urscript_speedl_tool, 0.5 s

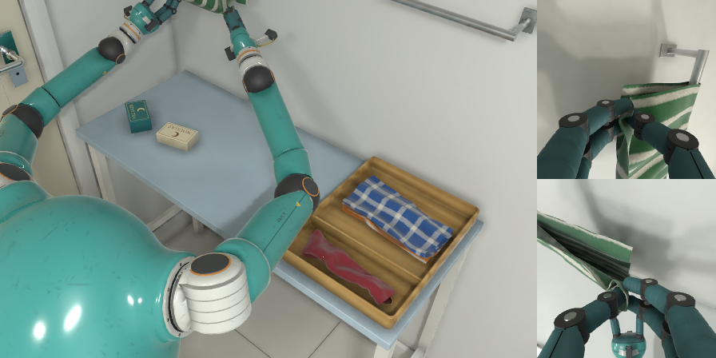R -89 627 1275, -31 -23 92, 29 90 33, 0, tips 0 -7 146, 12 5 147, -12 4 147. L -249 622 1411, 66 -45 60, -29 -89 -34, 0, tips 0 6 146, 12 -3 146, -12 -4 148. Base. Camera 966, 1 68 73, 100 -1 0

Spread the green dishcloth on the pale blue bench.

speedl(in_tool([-0.043, -0.087, -0.064, -0.23, 0.07, 0.32]), a=5) # right
rq_move(255) # right
set_thumb([0.000, 0.000, 0.000]) # right
set_index([0.000, 0.000, 0.000]) # right
set_middle([0.000, 0.000, 0.000]) # right
speedl(in_tool([-0.035, 0.089, -0.066, 0.40, -0.03, -0.06]), a=5) # left
rq_move(255) # left
set_thumb([0.000, 0.000, 0.000]) # left
set_index([0.000, 0.000, 0.000]) # left
set_middle([0.000, 0.000, 0.000]) # left
set_base([0.000, 0.000, 0.000])
